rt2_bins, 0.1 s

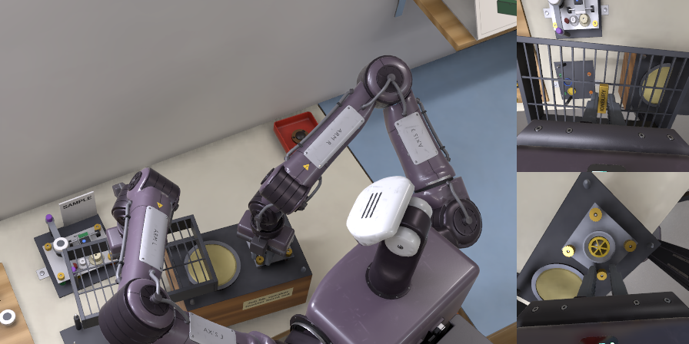R 351 -10 177, 0 0 -100, -93 -36 0, 21. L 486 216 245, 0 0 -100, -41 -91 0, 14. Base. Camera -233 713 1802, 38 -44 -82, -69 -72 7

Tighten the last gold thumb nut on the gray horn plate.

0 127 132 128 128 128 128 206 128 128 128 128 128 128 255 128 128 128
